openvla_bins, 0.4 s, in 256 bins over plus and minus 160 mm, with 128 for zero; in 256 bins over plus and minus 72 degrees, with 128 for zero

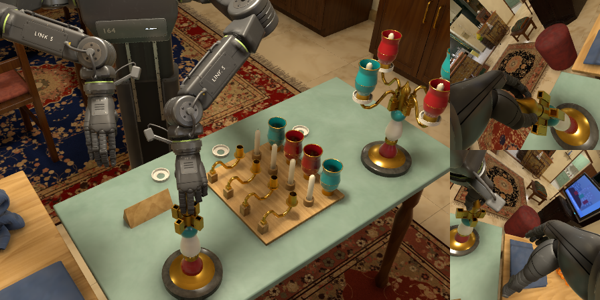R -247 -7 1092, 1 74 67, 9 67 -74, 81, tips 13 -10 103, 18 89 104, 3 90 105, -11 90 102, -24 88 86. L -85 115 1093, 0 74 67, -16 -66 73, 26, tips 12 -20 105, 20 -59 105, 6 -59 105, -8 -34 56, -17 -33 50. Base. Camera 1090, -1 -74 -67

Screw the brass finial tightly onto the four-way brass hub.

129 128 128 128 128 128 255 128 128 128 128 128 128 128 128 128 128 128 128 128 128 128 129 128 128 129 176 172 26 129 116 123 127 135 126 128 135 126 128 128 125 129 128 125 128 128 128
